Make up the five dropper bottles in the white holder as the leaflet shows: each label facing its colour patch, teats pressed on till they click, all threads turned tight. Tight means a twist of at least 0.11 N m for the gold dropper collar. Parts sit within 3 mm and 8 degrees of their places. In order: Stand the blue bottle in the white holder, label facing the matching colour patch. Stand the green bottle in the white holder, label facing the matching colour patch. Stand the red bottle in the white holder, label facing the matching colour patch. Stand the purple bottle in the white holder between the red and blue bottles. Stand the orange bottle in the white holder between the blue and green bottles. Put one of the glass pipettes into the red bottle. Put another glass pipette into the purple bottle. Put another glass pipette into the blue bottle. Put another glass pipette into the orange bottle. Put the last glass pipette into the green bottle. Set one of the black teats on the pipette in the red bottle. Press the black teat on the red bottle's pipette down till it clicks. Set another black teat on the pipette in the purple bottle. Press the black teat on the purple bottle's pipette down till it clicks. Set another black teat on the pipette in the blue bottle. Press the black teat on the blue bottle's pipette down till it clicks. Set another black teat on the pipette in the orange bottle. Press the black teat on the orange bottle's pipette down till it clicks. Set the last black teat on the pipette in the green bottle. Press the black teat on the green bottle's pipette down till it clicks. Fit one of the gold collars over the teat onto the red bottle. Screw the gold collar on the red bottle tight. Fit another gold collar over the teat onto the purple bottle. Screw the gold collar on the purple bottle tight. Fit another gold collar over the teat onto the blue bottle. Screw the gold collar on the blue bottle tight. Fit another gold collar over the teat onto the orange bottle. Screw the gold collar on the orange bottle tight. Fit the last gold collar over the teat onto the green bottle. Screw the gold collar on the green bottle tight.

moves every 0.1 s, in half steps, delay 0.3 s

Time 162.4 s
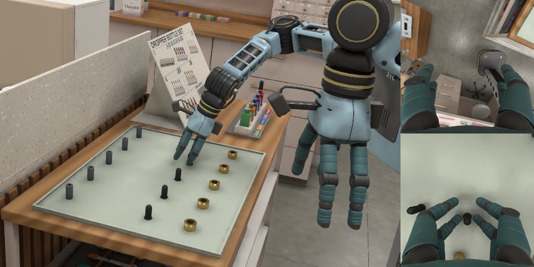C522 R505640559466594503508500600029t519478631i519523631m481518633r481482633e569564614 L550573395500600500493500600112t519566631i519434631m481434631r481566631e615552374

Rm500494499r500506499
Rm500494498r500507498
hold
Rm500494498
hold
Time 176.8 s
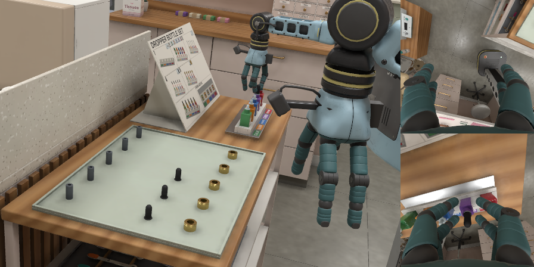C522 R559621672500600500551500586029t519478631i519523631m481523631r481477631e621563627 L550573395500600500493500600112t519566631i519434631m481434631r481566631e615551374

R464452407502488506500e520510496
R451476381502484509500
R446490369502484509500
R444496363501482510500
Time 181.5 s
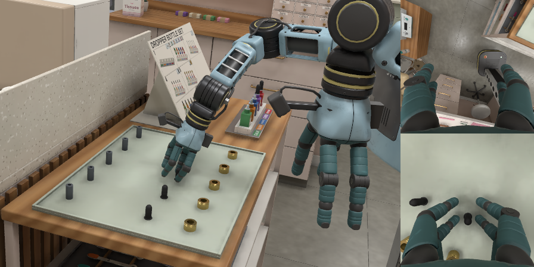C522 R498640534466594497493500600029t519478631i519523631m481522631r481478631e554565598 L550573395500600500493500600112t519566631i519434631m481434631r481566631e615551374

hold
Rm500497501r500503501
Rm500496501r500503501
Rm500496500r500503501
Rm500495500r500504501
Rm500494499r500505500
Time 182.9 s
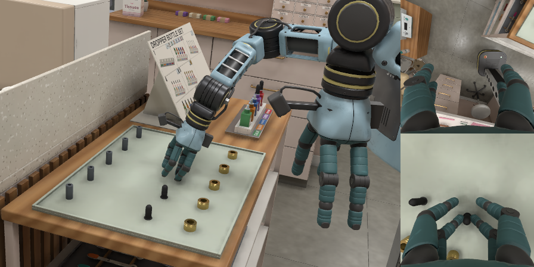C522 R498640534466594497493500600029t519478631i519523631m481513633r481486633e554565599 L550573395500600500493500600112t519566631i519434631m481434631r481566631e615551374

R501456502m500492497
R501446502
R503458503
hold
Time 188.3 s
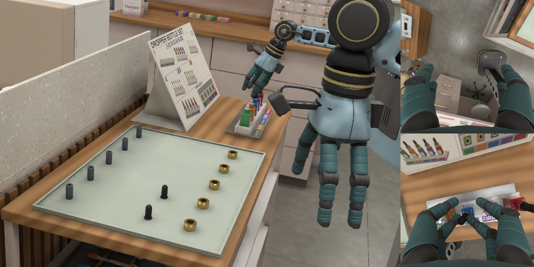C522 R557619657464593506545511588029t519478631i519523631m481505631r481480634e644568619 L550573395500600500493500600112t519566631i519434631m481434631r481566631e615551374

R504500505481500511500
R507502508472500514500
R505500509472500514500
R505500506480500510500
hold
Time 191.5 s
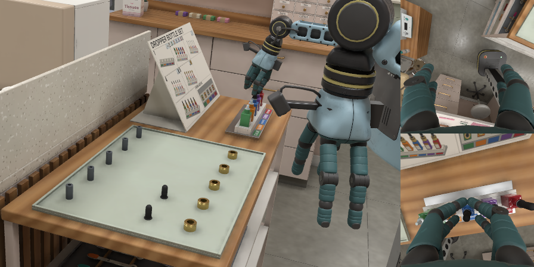C522 R558617656478597509545502589000t519493631i519508631m481523631r481477631e640564621 L550573395500600500493500600112t519566631i519434631m481434631r481566631e615551374

R525482486486500472500
hold
hold
hold
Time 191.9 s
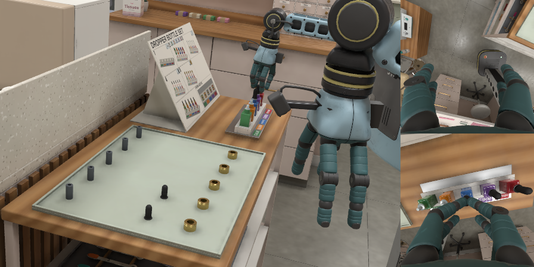C522 R563614653497600502546500589000t519493631i519508631m481523631r481477631e636562624 L550573395500600500493500600112t519566631i519434631m481434631r481566631e615551374

R504498499
hold
R504502499
R503510497
R503520497
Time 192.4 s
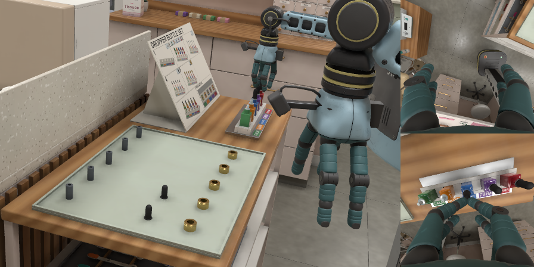C522 R563613653500600500546500589000t519493631i519508631m481523631r481477631e634561624 L550573395500600500493500600112t519566631i519434631m481434631r481566631e615551374

R502528499
R502530499
R502528499
R503530500i500497499
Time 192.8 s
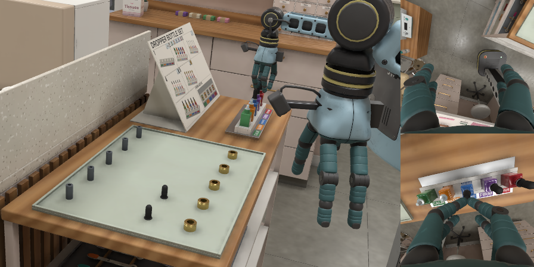C522 R564615652500600500546500589000t519493631i519508631m481523631r481477631e635561624 L550573395500600500493500600112t519566631i519434631m481434631r481566631e615551374

R501528504i500496499
R501514504t500499502i500494499
R501490504t500498503i500492500
R497478505t500497503e490502504
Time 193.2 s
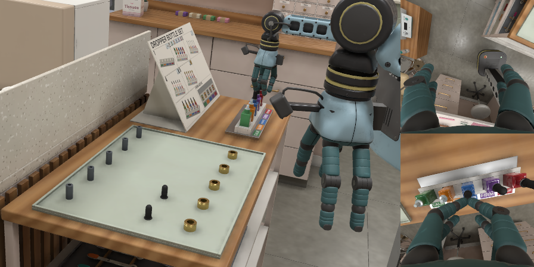C522 R564617652499600501546500589000t519494630i519508630m481523631r481477631e635561624 L550573394500600500493500600112t519566631i519434631m481434631r481566631e615551374

R489474509e486506505
R480480510t500502498i500500499e475504508
R469492514i500502499
R464508516
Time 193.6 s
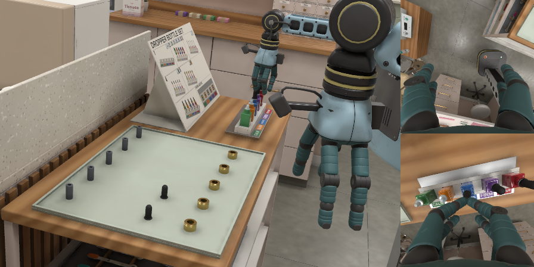C522 R563615652499600500546500589000t519491633i519505631m481523631r481477631e634561624 L550573395500600500493500600112t519566631i519434631m481434631r481566631e615551374

R463524519t500501499
R471536515
R482542510
R493536504
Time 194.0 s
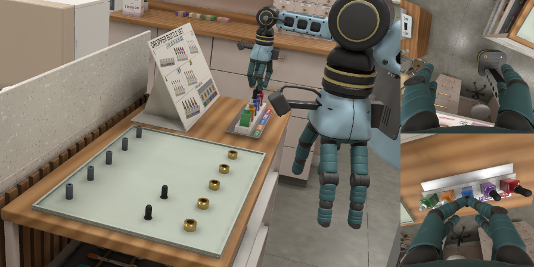C522 R558614655500600500546500589000t519493631i519507631m481523631r481477631e628561626 L550573395500600500493500600112t519566631i519434631m481434631r481566631e615551374

hold
R503510500
hold
hold
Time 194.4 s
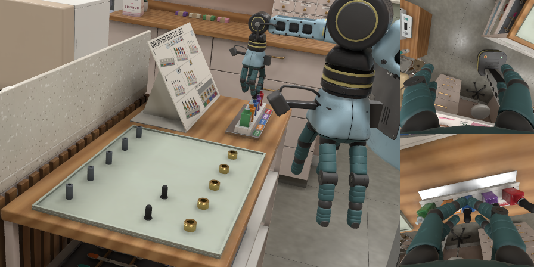C522 R555620657500600500546500589000t519493631i519507631m481523631r481477631e625561627 L550573395500600500493500600112t519566631i519434631m481434631r481566631e615551374

hold
Rt500491501i500510501m500493500r500507500
Rt500485501i500510500m500490500r500510500
Ri500510500
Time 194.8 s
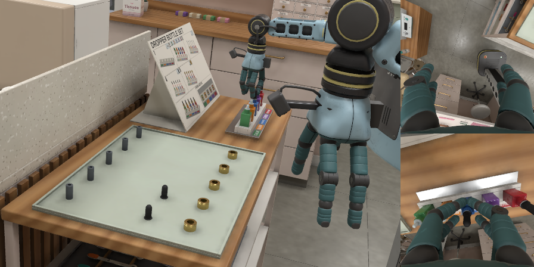C522 R555622657500600500546500589000t519493631i519507631m481523631r481477631e625561627 L550573395500600500493500600112t519566631i519434631m481434631r481566631e615551374

Rt500492500i500510500r500506500
hold
Rm500497500r500503500
Rm500496499r500504500
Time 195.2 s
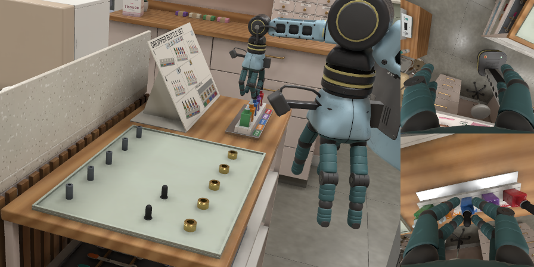C522 R555621657500600500546500589021t519479632i519516631m481514631r481485631e625561627 L550573395500600500493500600112t519566631i519434631m481434631r481566631e615551374

Rm500494499r500506499
Rm500494498r500507498
Rm500493497r500507497
Rm500492496r500508496
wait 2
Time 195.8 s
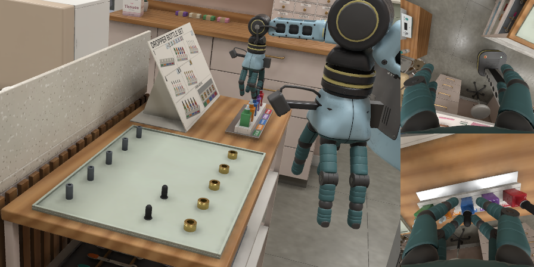C522 R555621657500600500546500589029t519478631i519523631m481513632r481487632e625561627 L550573395500600500493500600112t519566631i519434631m481434631r481566631e615551374

R502486499
R502478499
R502478499
hold
hold
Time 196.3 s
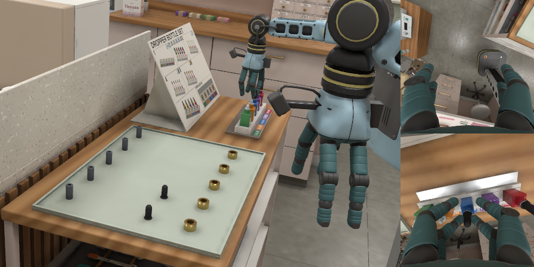C522 R555621657500600500546500589029t519478631i519523631m481513631r481487631e625561627 L550573395500600500493500600112t519566631i519434631m481434631r481566631e615551374

hold
R503498500
hold
hold
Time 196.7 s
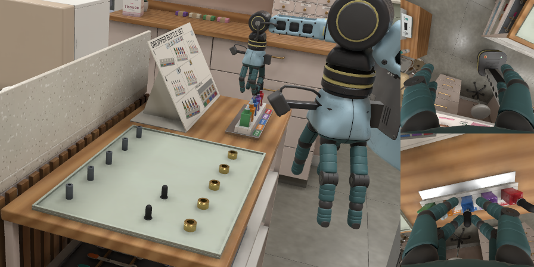C522 R555619657500600500546500589029t519478631i519523631m481513631r481487631e625561627 L550573395500600500493500600112t519566631i519434631m481434631r481566631e615551374

R502510499
R502520499
R502520499
hold
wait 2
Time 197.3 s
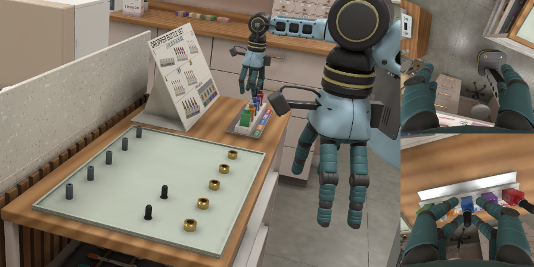C522 R555621657500600500546500589029t519478631i519523631m481513631r481487631e625561627 L550573395500600500493500600112t519566631i519434631m481434631r481566631e615551374

hold
R503498500m500509500r500491500
Rm500510499r500490499
hold
Rm500508500r500492500
Rm500503501r500497501
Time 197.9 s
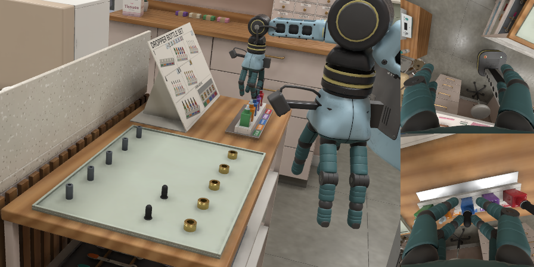C522 R555621657500600500546500589029t519478631i519523631m481515631r481485631e625561627 L550573395500600500493500600112t519566631i519434631m481434631r481566631e615551374

Rm500500501r500499501
hold
Rr500501500
hold
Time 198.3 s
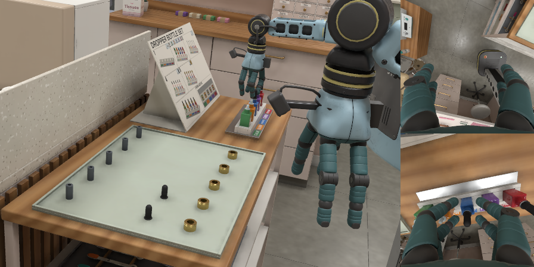C522 R555621657500600500546500589029t519478631i519523631m481523631r481476631e625561627 L550573395500600500493500600112t519566631i519434631m481434631r481566631e615551374

hold
R499462493
R494430481e500502500
R479430446501494504500e504504499
R465452411502488506500e504504499
R452476382502484509500e496500501
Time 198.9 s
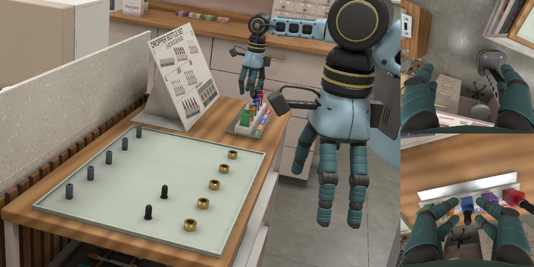C522 R555617656500600500545500589029t519478631i519523631m481523631r481477631e625560627 L550573395500600500493500600112t519566631i519434631m481434631r481566631e615551374

R448490370502482509500e489500502
R445496365502482509500e476498505
R445498362501482507500e466498506
R445498362499482508500e453498507
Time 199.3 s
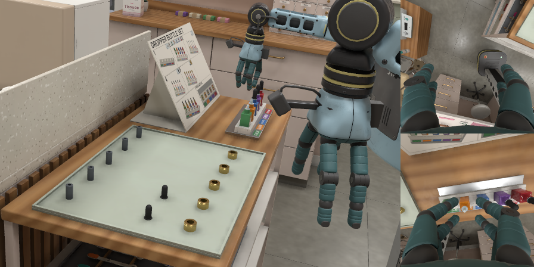C522 R549611643496600502540500592029t519478631i519523631m481522631r481477631e626561627 L550573395500600500493500600112t519566631i519434631m481434631r481566631e615551374

R445500362499482508500e444498506
R445502365501482510500
R445502365501482510500
R447506363501482510500
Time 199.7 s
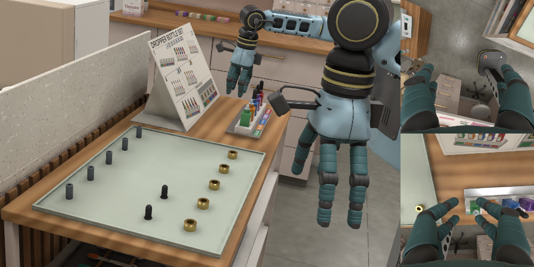C522 R538611619492600503530499596029t519478631i519523631m481522631r481477631e618561628 L550573395500600500493500600112t519566631i519434631m481434631r481566631e615551374

R445510362498482510500
R445514362498482510500
R447516363498482510500
R447518363498482510500
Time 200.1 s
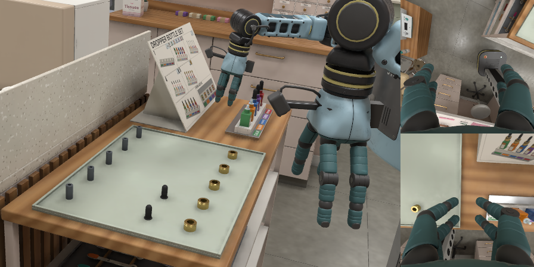C522 R529612597486599504520499598029t519478631i519523631m481522631r481477631e605559628 L550573395500600500493500600112t519566631i519434631m481434631r481566631e615551374

R447520363498482510500
R445520365498482513500e387498456
R447520363498482513500e387498447
R446520366499482511500e391500436
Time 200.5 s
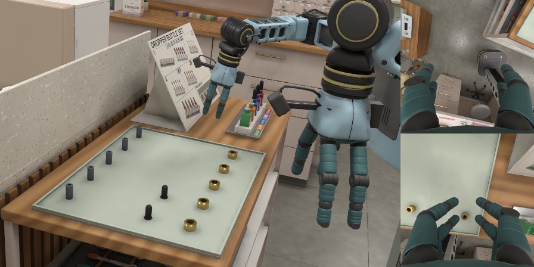C522 R519615576482598502510500599029t519478631i519523631m481522631r481477631e588559624 L550573395500600500493500600112t519566631i519434631m481434631r481566631e615551374

R448520365498482510500e393502426
R448520365498482510500
R445520365498482510500
R445520365498482513500
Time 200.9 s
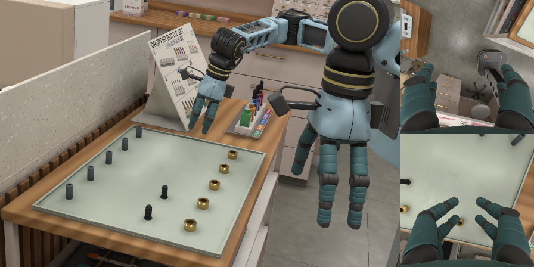C522 R510618554476597500501500600029t519478631i519523631m481522631r481477631e570559615 L550573395500600500493500600112t519566631i519434631m481434631r481566631e615551374

R447520363498482513500
R448520365498482513500
R449522369499482511500
R456538387498484510500
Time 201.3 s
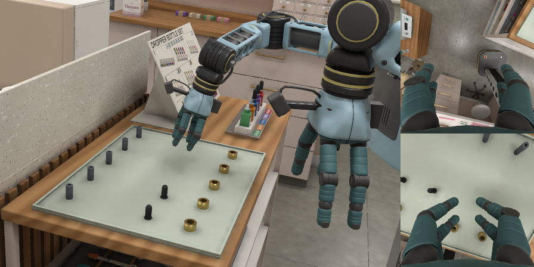C522 R502621535472596498492500600029t519478631i519523631m481522631r481477631e558560604 L550573395500600500493500600112t519566631i519434631m481434631r481566631e615551374

R466552410498488507500
R480544443498492507500
R492528473
hold
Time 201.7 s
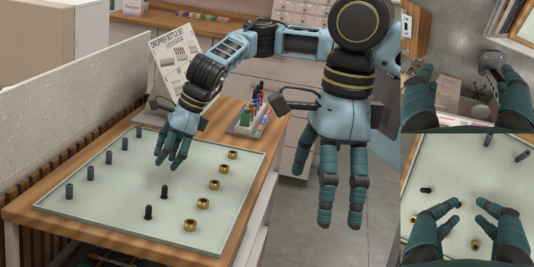C522 R493627513468595495482500598029t519478631i519523631m481522631r481477631e546564584 L550573395500600500493500600112t519566631i519434631m481434631r481566631e615551374

hold
hold
hold
R501520502
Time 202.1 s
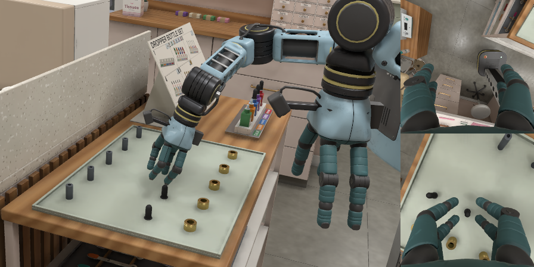C522 R492630510466594494481500598029t519478631i519523631m481522631r481477631e545566580 L550573395500600500493500600112t519566631i519434631m481434631r481566631e615551374

R501538502
R501554502
R501554502
R503542503
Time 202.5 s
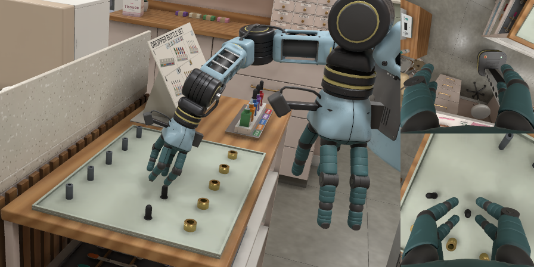C522 R491633510466594494481500598029t519478631i519523631m481522631r481477631e546567580 L550573395500600500493500600112t519566631i519434631m481434631r481566631e615551374

hold
hold
hold
hold
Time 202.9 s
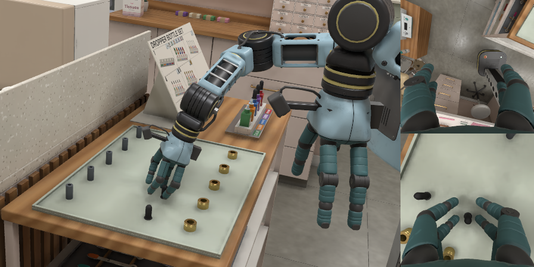C522 R491640510466594494481500598029t519478631i519523631m481522631r481477631e546570579 L550573395500600500493500600112t519566631i519434631m481434631r481566631e615551374

hold
hold
hold
R501498504
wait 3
Rm500496501r500504501
Rm500497501r500503501
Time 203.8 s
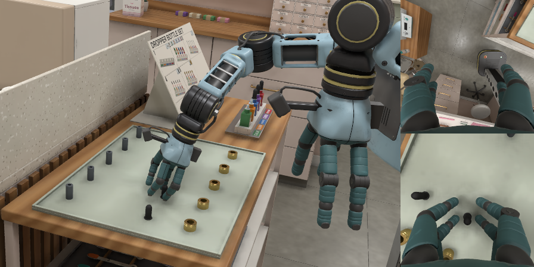C522 R491640510466594494480500598029t519478631i519523631m481522631r481477631e546571579 L550573395500600500493500600112t519566631i519434631m481434631r481566631e615551374

Rm500497501r500503501
Rm500497501r500503501
Rm500496501r500504501
Rm500495500r500504500
Rm500494500r500505500
Rm500494499r500506499
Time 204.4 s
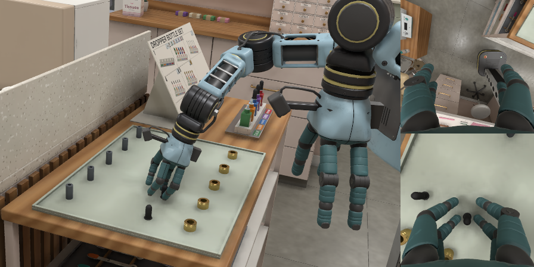C522 R491640510466594494480500598029t519478631i519523631m481519632r481481632e546570579 L550573395500600500493500600112t519566631i519434631m481434631r481566631e615551374

Rm500494499r500506499
Rm500493498r500506499
Rm500492498r500506499
Rr500506498
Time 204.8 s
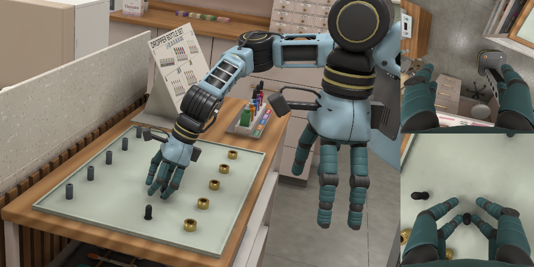C522 R491640510466594494480500598029t519478631i519523631m481513633r481486632e546570579 L550573395500600500493500600112t519566631i519434631m481434631r481566631e615551374

Rm500494498
Rr500507498
R503484503
R503456503e497476503
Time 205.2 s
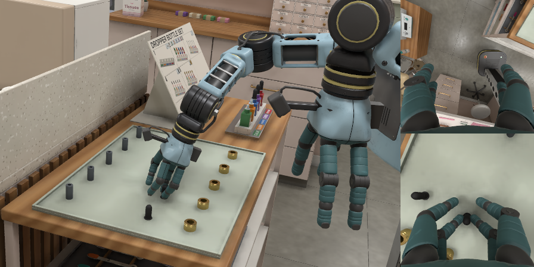C522 R491640510466594494480500598029t519478631i519523631m481512633r481486633e546570579 L550573395500600500493500600112t519566631i519434631m481434631r481566631e615551374

R503444503e498472507
R501456502e498476504
hold
hold
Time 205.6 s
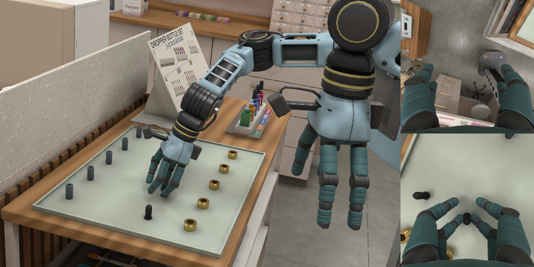C522 R491637510466594493480500598029t519478631i519523631m481512633r481486633e546568580 L550573395500600500493500600112t519566631i519434631m481434631r481566631e615551374

hold
hold
R516492534500504500500
R532484567500508500500
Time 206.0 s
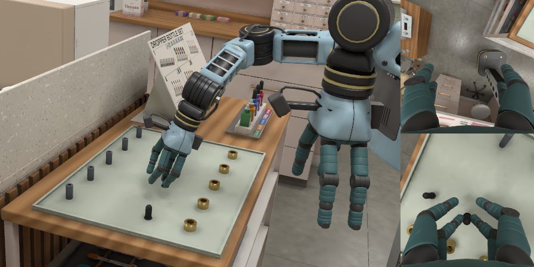C522 R491633510466594493480500598029t519478631i519523631m481512633r481486633e546566580 L550573395500600500493500600112t519566631i519434631m481434631r481566631e615551374

R547476602500514500500
R556470621499516498500
R558468630499518498500
R561468633500518500500
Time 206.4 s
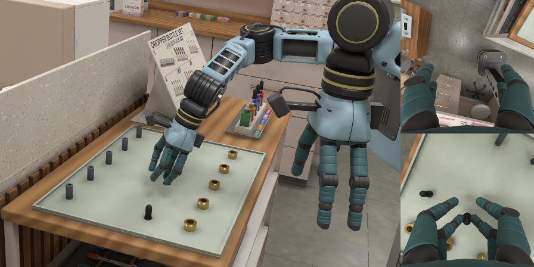C522 R494631516466594494483500599029t519478631i519523631m481512633r481486633e549565588 L550573395500600500493500600112t519566631i519434631m481434631r481566631e615551374

R562468632502518499500
R564468633502518499500
R564468633500518497500
R562468634500518497500
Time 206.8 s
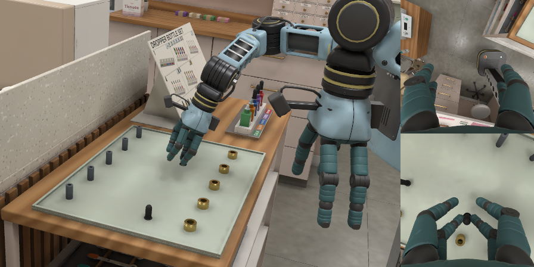C522 R503626536465593497492501600029t519478631i519523631m481512633r481486633e561562607 L550573395500600500493500600112t519566631i519434631m481434631r481566631e615551374

R562468634502518499500
R562468634502518499500
R564468633502518499500
R562468634502518499500
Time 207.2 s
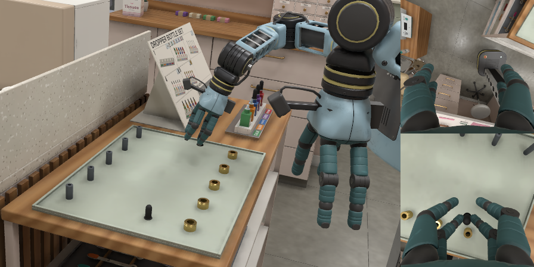C522 R513621557465594500502501600029t519478631i519523631m481512633r481486633e579561621 L550573395500600500493500600112t519566631i519434631m481434631r481566631e615551374

R561468633500518497500
R561470633502520499500e637502510
R564474633502520499500e632510499
R565478635502518499500e627514490
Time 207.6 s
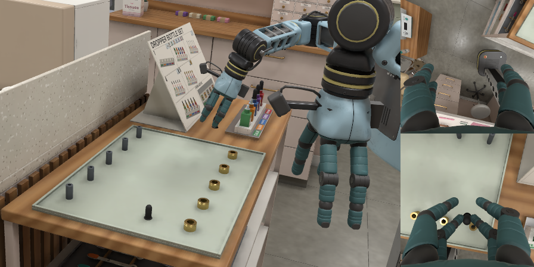C522 R523616579465594503511501599029t519478631i519523631m481512633r481486633e602560628 L550573395500600500493500600112t519566631i519434631m481434631r481566631e615551374

R565482635502518499500
R563488636502518499500
R565494635502518499500
R565496637502518499500e581510471
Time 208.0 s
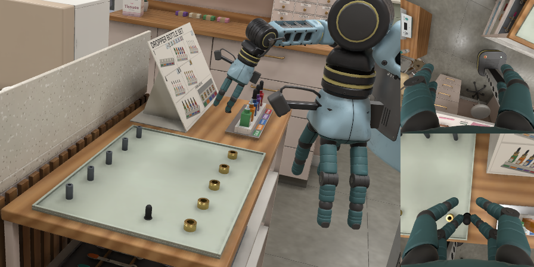C522 R532612600466594507521501598029t519478631i519523631m481512633r481486633e623561627 L550573395500600500493500600112t519566631i519434631m481434631r481566631e615551374

R566496636502518499500e573512471
R564498633500518500500
R557514617500516500500
R549528598502514499500
